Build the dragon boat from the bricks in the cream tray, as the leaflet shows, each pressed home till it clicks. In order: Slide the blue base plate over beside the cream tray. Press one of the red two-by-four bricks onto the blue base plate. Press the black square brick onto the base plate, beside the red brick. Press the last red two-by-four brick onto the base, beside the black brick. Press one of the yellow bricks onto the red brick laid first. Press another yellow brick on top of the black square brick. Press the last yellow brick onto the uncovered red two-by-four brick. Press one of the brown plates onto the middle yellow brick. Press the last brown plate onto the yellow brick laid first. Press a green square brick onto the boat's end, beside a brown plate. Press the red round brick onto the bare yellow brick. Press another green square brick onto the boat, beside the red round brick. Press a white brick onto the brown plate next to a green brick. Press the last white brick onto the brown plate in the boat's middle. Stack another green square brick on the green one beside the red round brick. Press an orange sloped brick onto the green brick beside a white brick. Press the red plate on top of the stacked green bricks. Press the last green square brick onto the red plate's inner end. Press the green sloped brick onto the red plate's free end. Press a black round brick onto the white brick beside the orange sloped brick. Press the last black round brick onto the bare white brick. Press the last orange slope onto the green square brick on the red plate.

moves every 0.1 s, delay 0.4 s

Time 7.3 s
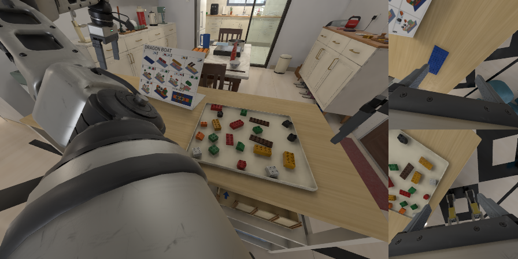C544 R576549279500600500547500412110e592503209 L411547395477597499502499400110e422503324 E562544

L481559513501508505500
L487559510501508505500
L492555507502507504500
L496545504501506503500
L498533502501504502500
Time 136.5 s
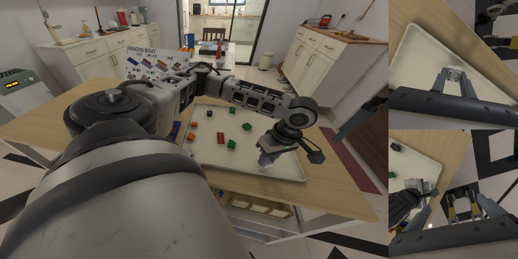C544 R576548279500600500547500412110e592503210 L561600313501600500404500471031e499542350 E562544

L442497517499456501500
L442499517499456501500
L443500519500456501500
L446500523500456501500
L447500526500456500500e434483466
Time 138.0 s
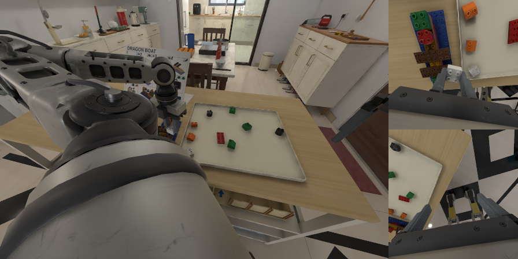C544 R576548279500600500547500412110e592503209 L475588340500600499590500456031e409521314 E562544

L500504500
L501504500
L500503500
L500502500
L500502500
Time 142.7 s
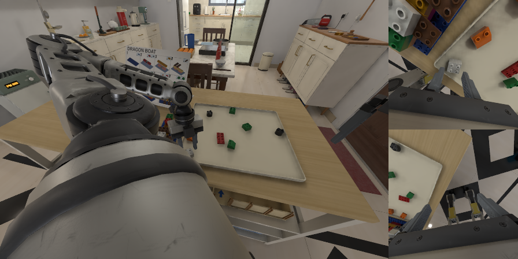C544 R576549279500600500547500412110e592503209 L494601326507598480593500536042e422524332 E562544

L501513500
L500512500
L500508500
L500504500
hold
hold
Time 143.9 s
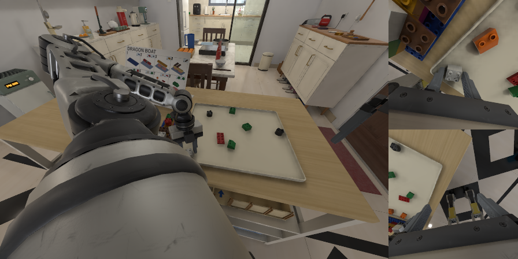C544 R576549279500600500547500412110e592503209 L494608326507598480593500536042e424524334 E562544

L500476500500501500500e490500491
L495462505501506500500e486499485
L485454513500514500500e483498480
L473459523500519500500e481496476
L461474534500521500500e483497476
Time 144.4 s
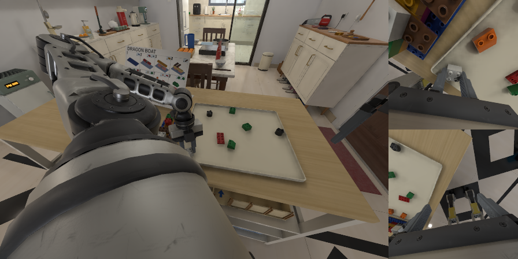C544 R576549279500600500547500412110e592503209 L494605326507598480593500536031e424524334 E562544

L455488541500521501500e486497480
L454498542500520501500e490497485
L462506535500517501500e496498493
L474514524500513501500
L486516513500508501500
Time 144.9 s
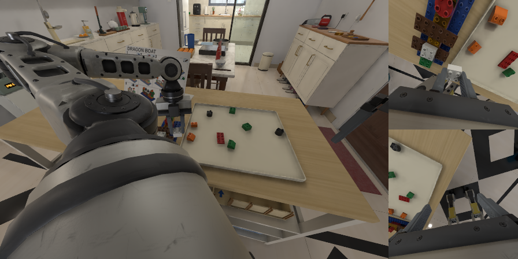C544 R576548279500600500547500412110e592503210 L481587338502598480600499508031e414523323 E562544

L494512505501504500500
L498507501
L500505500
L501504500
L500503500
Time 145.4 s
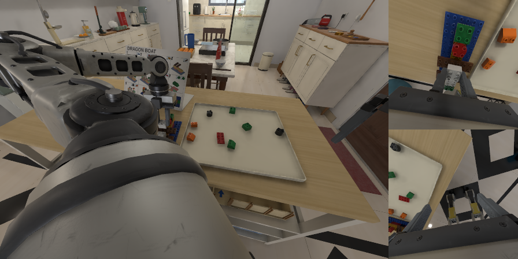C544 R576548279500600500547500412110e592503209 L467591351497598479599500484031e412522319 E562544

L500502500
L500502500
hold
hold
hold
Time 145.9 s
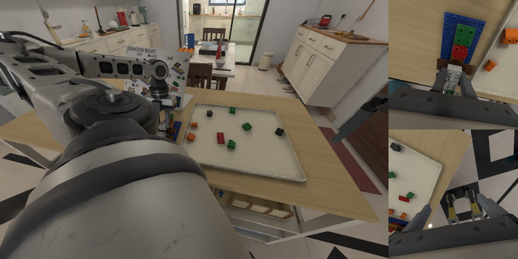C544 R576548279500600500547500412110e592503209 L467594351497598480599500484031e412522320 E562544

L501501500500499500500
L503502499500498500500
L503503499500498500500
L501504500
L500504500
L500505500
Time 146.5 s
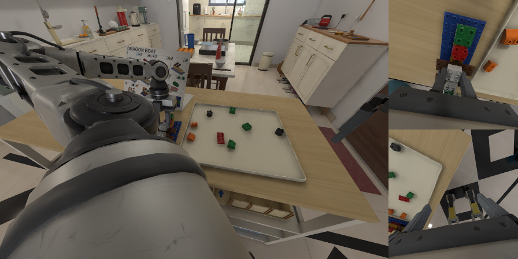C544 R576548279500600500547500412110e592503209 L467594351497598480599500485031e413522320 E562544

L500506500
L500508500
L500510500
L500511500
L500513500
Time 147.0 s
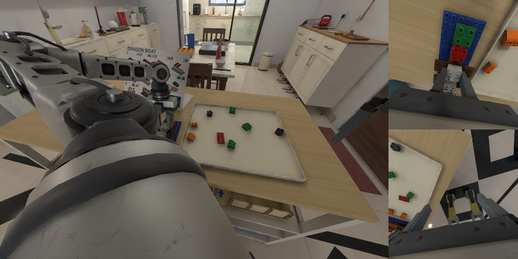C544 R576548279500600500547500412110e592503210 L467596351497598480599500486031e413522321 E562544

L500501501
L500500500
hold
hold
hold
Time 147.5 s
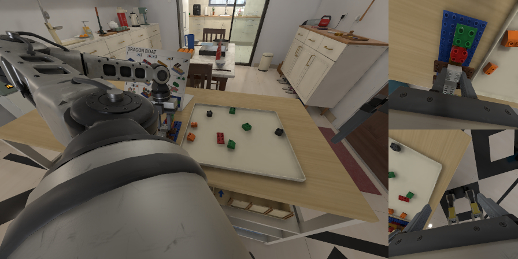C544 R576549279500600500547500412110e592503210 L467597351497598480599500486031e413522322 E562544

hold
L500500500500500500511
hold
hold
hold
L501495500
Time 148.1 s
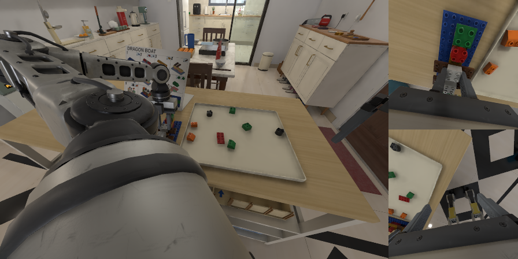C544 R576548279500600500547500412110e592503209 L467596351497598480599500486031e413522321 E562544

L504482502
L514475508501501500500
L532482518502502500500
L549493526503502499500
L556499530503502499500
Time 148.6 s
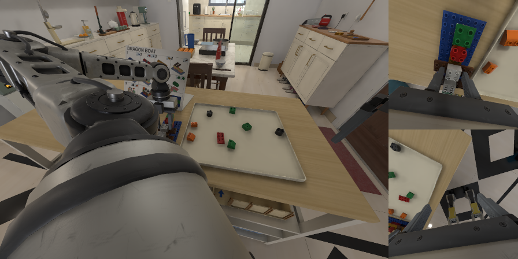C544 R576548279500600500547500412110e592503209 L468595351497598480599500486042e413521321 E562544

L556500531504503500500
L556500531504503500500
L556501531504503499500
L556501531504503499500
L556501531504503499500
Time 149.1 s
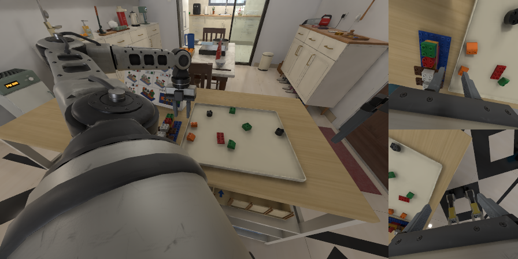C544 R576548279500600500547500412110e592503209 L489588362497599484598500483042e425524335 E562544

L557501531505503498500e557510518
L556503531505503499500e559507512
L556505532505503499500e562505507
L554510530504503499500
L549516529504503498500
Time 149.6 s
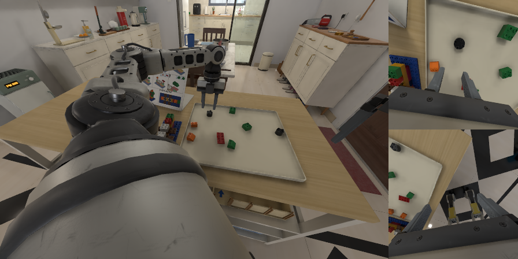C544 R576548279500600500547500412110e592503209 L519589379498599490597500477042e452533351 E562544

L540522524504503499500
L525525516504502499500
L513523509
L504514505
L501506502
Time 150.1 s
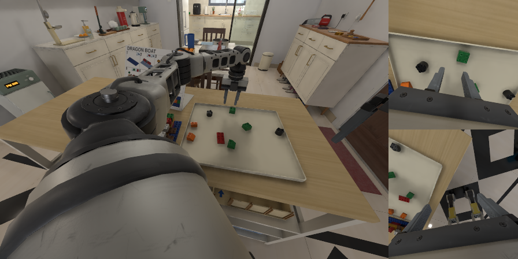C544 R576548279500600500547500412110e592503210 L547594394500600496596499472042e486537354 E562544

hold
L499500501501500500500
hold
hold
L500499502
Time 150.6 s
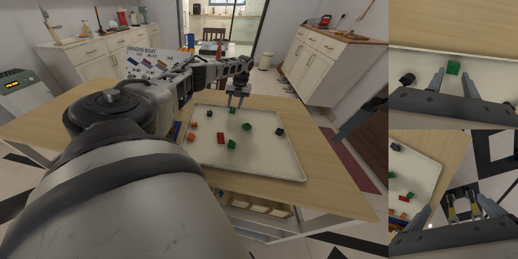C544 R576548279500600500547500412110e592503210 L552602397500600499596500471042e498541351 E562544

L500499503501501500500
L500503502
L499509501500500500500
L500512500
L500512500
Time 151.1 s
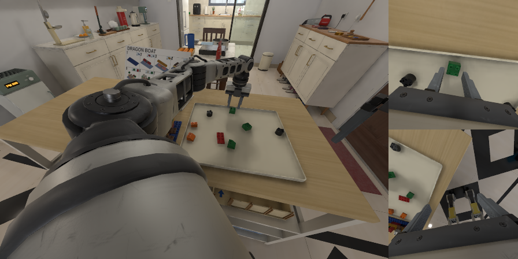C544 R576548279500600500547500412110e592503209 L552602398500600500596500471042e497540351 E562544

L500510499
L500508500
hold
L500502500
hold
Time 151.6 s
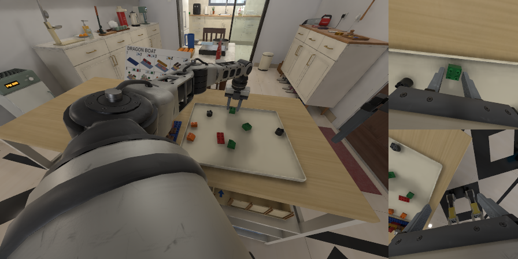C544 R576548279500600500547500412110e592503209 L552606398500600500596500470042e498542350 E562544

hold
L500500500500500500460
L500500500500500500460
L500500500500500500469
hold
L500497500
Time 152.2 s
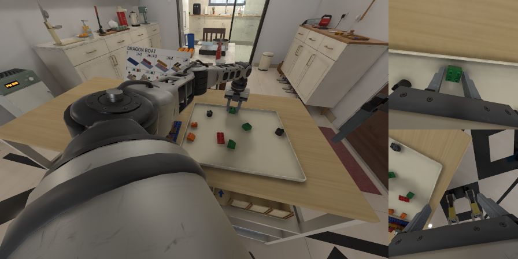C544 R576548279500600500547500412110e592503209 L552608398500600500596500470042e499543350 E562544

L500483500
L497467499
L482459495500498500500e467481511
L465460489500497500500e447481513
L450470484499497500500
L442480481499497500500
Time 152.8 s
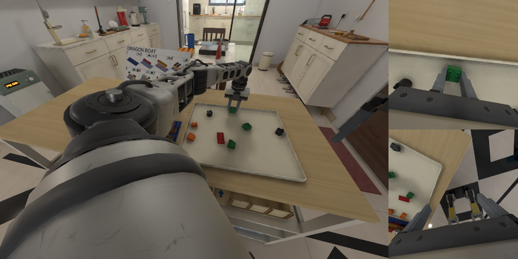C544 R576548279500600500547500412110e592503209 L552605398500600500596500470031e498542350 E562544

L437490479499496501500
L435494479499496500500
L434498479499496500500
L435499478499497500500
L436500478499497501500e443487472
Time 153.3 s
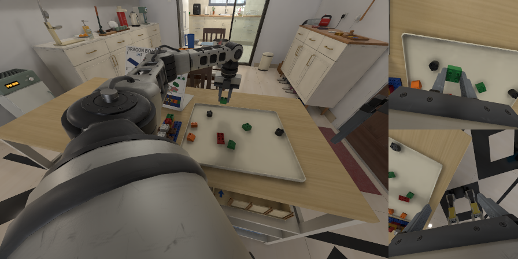C544 R576549279500600500547500412110e592503209 L533588392501600501597500474031e470535355 E562544

L436501479499496501500e447487466
L437501480499496500500e451489462
L441501481499497500500e458489461
L453504484499498500500e468492466
L466508489499498501500
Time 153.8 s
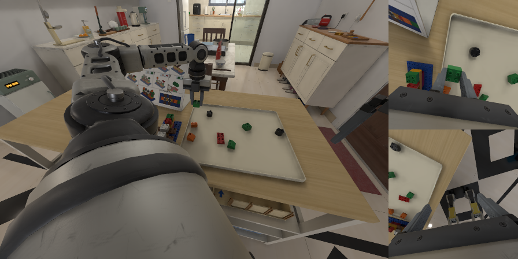C544 R576549279500600500547500412110e592503209 L499586381500600501598500481031e436529344 E562544

L482508494
L494507498
L499505500
L500504501
L500504500
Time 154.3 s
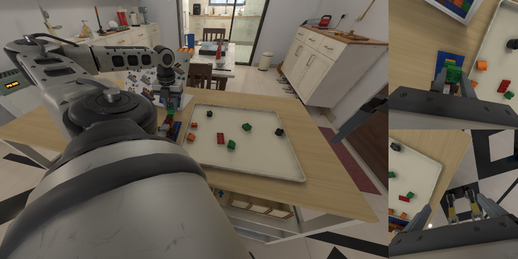C544 R576549279500600500547500412110e592503210 L472588372500600500599500486031e417524326 E562544

L501503500
L501502500
L500501500
hold
hold
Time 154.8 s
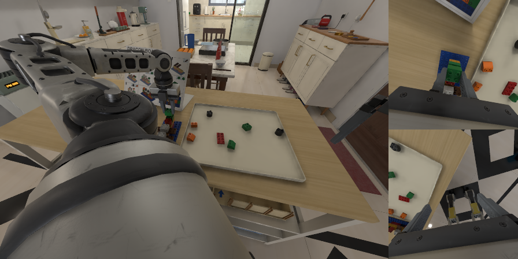C544 R576549279500600500547500412110e592503209 L470591371500600500599500487031e416524325 E562544

hold
L500501500
L500502499
L500503499
L500503499
L500504500
L500505500
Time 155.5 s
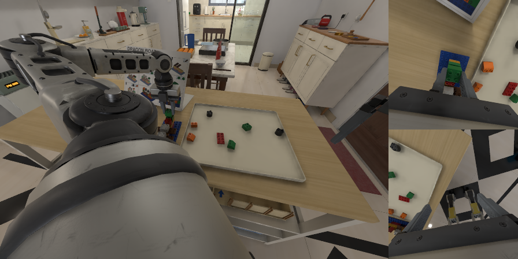C544 R576549279500600500547500412110e592503209 L470592371500600500599500487031e416524325 E562544

L500506500
L500508500
L500510500
L500510500
L500512500
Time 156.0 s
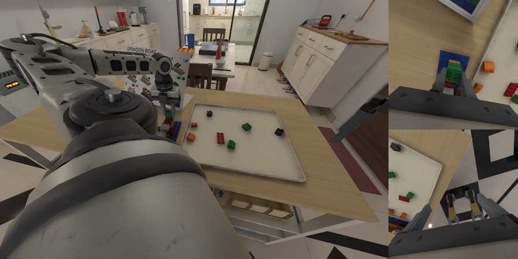C544 R576549279500600500547500412110e592503210 L470593371500600500599500487031e416524326 E562544

L500515500
L500501501
hold
hold
hold
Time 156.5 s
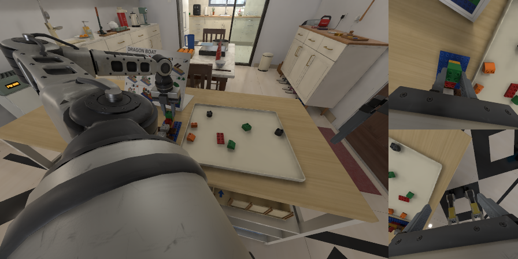C544 R576549279500600500547500412110e592504210 L470594371500600501599500487031e416524326 E562544

hold
hold
L500501499500500500511
hold
hold
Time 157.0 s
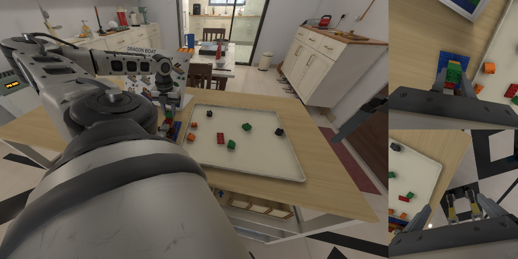C544 R576549279500600500547500412110e592503210 L470594371500600500599500487031e416523326 E562544

hold
L500495499500502500500
L502482497499507500500
L508473493498516500500
L518479483497530501500
L527490475496542502500
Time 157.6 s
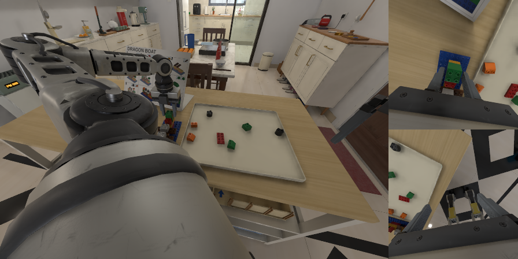C544 R576549279500600500547500412110e592503209 L470594371500600500599500487042e416523326 E562544

L530498471495547504500e514506518
L530501471496548504500
L530505472497547504500
L528511474497547505500
L524521478498547506500
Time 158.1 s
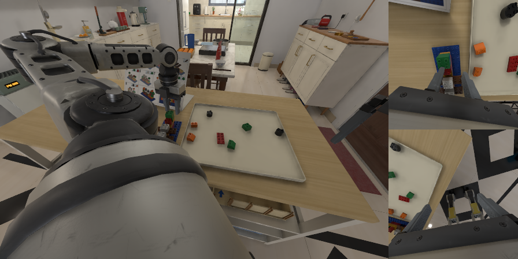C544 R576549279500600500547500412110e592503209 L477585364498600497585500448042e418523327 E562544

L518528484499546506500
L511532491500542505500
L505529496500534503500
L501518499500519502500
L500506500
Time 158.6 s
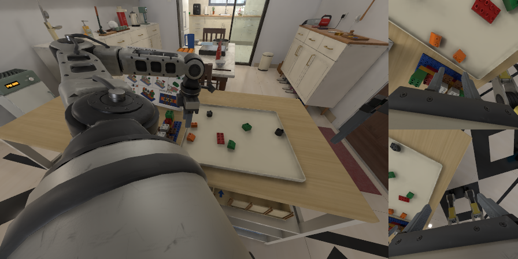C544 R576549279500600500547500412110e592503210 L492590350485599498514500401042e430526339 E562544

hold
hold
hold
L501500502501499499500
L502500503
